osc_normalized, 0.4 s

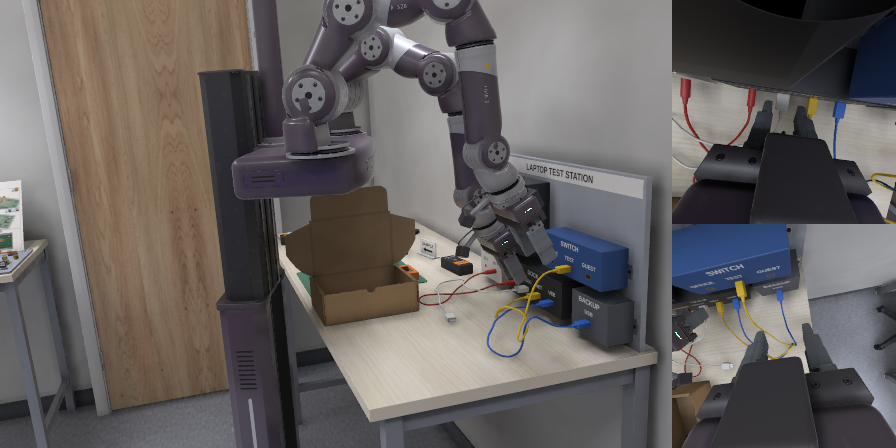R 459 -183 211, 44 16 -88, 34 -94 -1, 51. L 459 64 84, 44 14 -89, 32 -95 0, 33. Base. Camera 219 -1294 540, -12 97 -22, 99 11 -7

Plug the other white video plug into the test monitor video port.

[-0.002, -0.001, 0.001, 0.000, 0.000, 0.000, -0.08, -0.215, -0.070, 0.152, 0.005, 0.008, -0.497, 0.24, 0.000, 0.000, 0.000]
